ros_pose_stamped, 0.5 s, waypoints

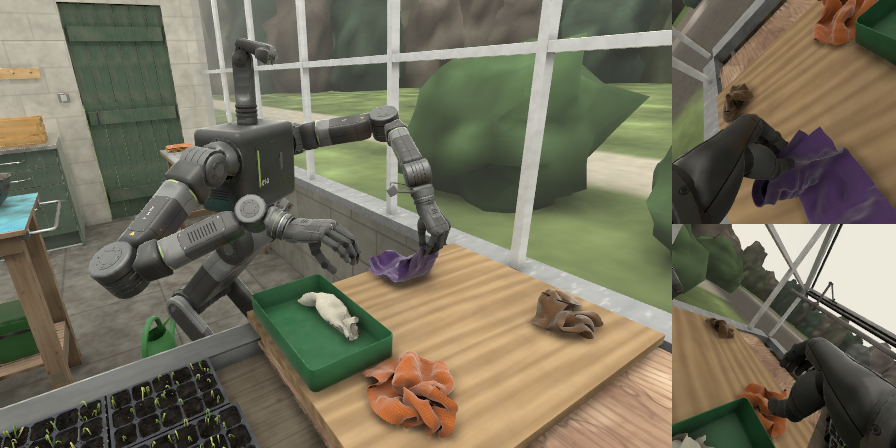R 451 -299 994, 56 8 -82, 82 9 57, 50, tips 15 14 124, 21 79 125, 4 79 126, -12 80 122, -27 81 109. L 551 45 887, -17 12 -98, -82 53 21, 0, tips 15 -38 125, 22 -52 126, 3 -50 126, -13 -47 122, -28 -49 110. Base. Camera 779 -998 1379, -41 84 -36, 90 43 -4
right_pose: {position: {x: 0.4509, y: -0.2987, z: 0.9936}, orientation: {x: 0.635, y: 0.713, z: 0.227, w: 0.194}}
right_gripper: {position: 0.0501}
right_thumb: {thumb_x: 0.0149, thumb_y: 0.0142, thumb_z: 0.1243}
right_index: {index_x: 0.0212, index_y: 0.0792, index_z: 0.1253}
right_middle: {middle_x: 0.0035, middle_y: 0.0793, middle_z: 0.1257}
right_ring: {ring_x: -0.0122, ring_y: 0.0801, ring_z: 0.1220}
right_little: {little_x: -0.0272, little_y: 0.0813, little_z: 0.1091}
left_pose: {position: {x: 0.5513, y: 0.0448, z: 0.8871}, orientation: {x: 0.477, y: -0.872, z: -0.094, w: 0.048}}
left_gripper: {position: 0.0000}
left_thumb: {thumb_x: 0.0153, thumb_y: -0.0382, thumb_z: 0.1255}
left_index: {index_x: 0.0222, index_y: -0.0518, index_z: 0.1259}
left_middle: {middle_x: 0.0029, middle_y: -0.0502, middle_z: 0.1264}
left_ring: {ring_x: -0.0126, ring_y: -0.0468, ring_z: 0.1220}
left_little: {little_x: -0.0280, little_y: -0.0492, little_z: 0.1096}
base: {forward: 0.0000, left: 0.0000, turn_left: 0.000}

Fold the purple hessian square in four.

right_pose: {position: {x: 0.4510, y: -0.2989, z: 0.9932}, orientation: {x: 0.633, y: 0.714, z: 0.228, w: 0.194}}
right_gripper: {position: 0.0502}
right_thumb: {thumb_x: 0.0150, thumb_y: 0.0139, thumb_z: 0.1242}
right_index: {index_x: 0.0212, index_y: 0.0792, index_z: 0.1252}
right_middle: {middle_x: 0.0036, middle_y: 0.0793, middle_z: 0.1256}
right_ring: {ring_x: -0.0122, ring_y: 0.0793, ring_z: 0.1220}
right_little: {little_x: -0.0271, little_y: 0.0815, little_z: 0.1090}
left_pose: {position: {x: 0.5171, y: 0.0667, z: 0.8967}, orientation: {x: 0.474, y: -0.880, z: -0.004, w: 0.000}}
left_thumb: {thumb_x: 0.0159, thumb_y: -0.0540, thumb_z: 0.1200}
left_index: {index_x: 0.0206, index_y: -0.0423, index_z: 0.1223}
left_middle: {middle_x: 0.0039, middle_y: -0.0443, middle_z: 0.1234}
left_ring: {ring_x: -0.0126, ring_y: -0.0476, ring_z: 0.1219}
left_little: {little_x: -0.0279, little_y: -0.0492, little_z: 0.1096}
base: {forward: 0.0000, left: 0.0001, turn_left: 0.000}
